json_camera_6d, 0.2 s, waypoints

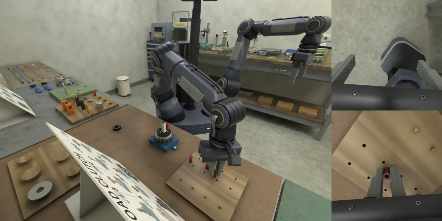R 161 200 510, 1 87 49, -99 7 -9, 12. L 624 -153 745, 2 87 49, -79 31 -52, 110. Base. Camera 464, -1 -87 -49
{"right": {"position": [0.161, 0.200, 0.510], "rotation": [0.112, 0.490, -0.865, -0.994, 0.068, -0.090], "gripper": 0.012}, "left": {"position": [0.624, -0.153, 0.745], "rotation": [0.609, 0.380, -0.696, -0.793, 0.311, -0.524], "gripper": 0.110}, "base": [0.000, 0.000, 0.000]}

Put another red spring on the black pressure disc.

{"right": {"position": [0.150, 0.169, 0.504], "rotation": [0.112, 0.485, -0.867, -0.994, 0.070, -0.089], "gripper": 0.009}, "left": {"position": [0.623, -0.153, 0.745], "rotation": [0.609, 0.380, -0.697, -0.793, 0.311, -0.523], "gripper": 0.110}, "base": [0.000, 0.000, 0.000]}
